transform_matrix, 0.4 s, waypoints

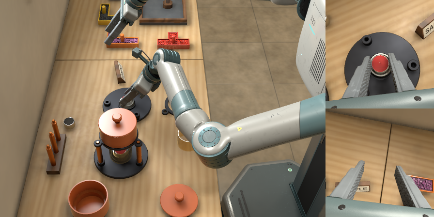R 725 -411 140, 58 -5 -82, -9 -100 0, 64. L 685 -169 47, 51 -26 -82, -47 -89 0, 37. Base. Camera 713 888 1122, -10 -67 -73, -99 14 1
right matrix: 0.813 -0.091 0.575 0.725 -0.077 -0.996 -0.049 -0.411 0.578 -0.004 -0.816 0.140; gripper: 0.064
left matrix: 0.725 -0.465 0.508 0.685 -0.383 -0.885 -0.265 -0.169 0.573 -0.002 -0.820 0.047; gripper: 0.037
base: 0.000 0.000 0.000

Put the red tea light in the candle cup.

right matrix: 0.813 -0.091 0.575 0.725 -0.076 -0.996 -0.049 -0.411 0.578 -0.004 -0.816 0.141
left matrix: 0.725 -0.466 0.507 0.686 -0.383 -0.885 -0.265 -0.169 0.572 -0.002 -0.820 0.046; gripper: 0.052
